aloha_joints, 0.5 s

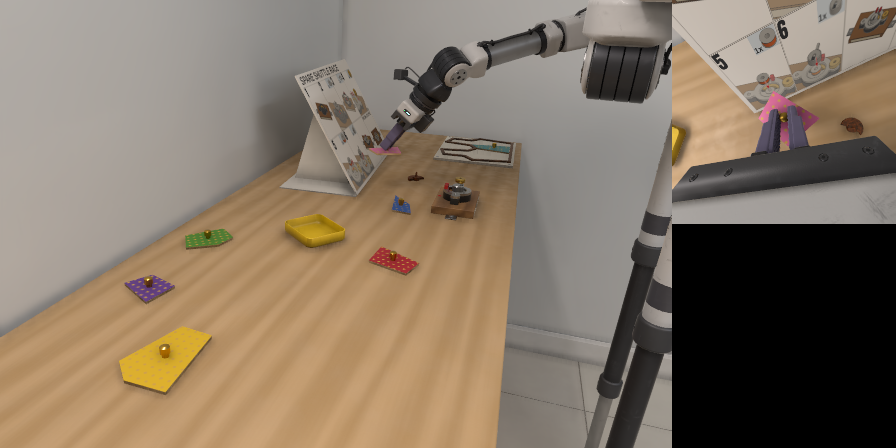R joints 91 100 -101 133 59 -51 -122, 684 -157 916, 59 -1 -81, -4 -100 -1, 12. Torso joints 653. Base. Camera 259 989 1217, 40 -83 -39, -90 -44 2
[1.592, 1.746, -1.763, 2.323, 1.038, -0.888, -2.135, 0.11, 0.653, 0.000, 0.000, 0.000]

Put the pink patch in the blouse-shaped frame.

[1.813, 1.783, -1.800, 2.130, 1.216, -0.738, -2.406, 0.00, 0.653, 0.000, 0.000, 0.000]
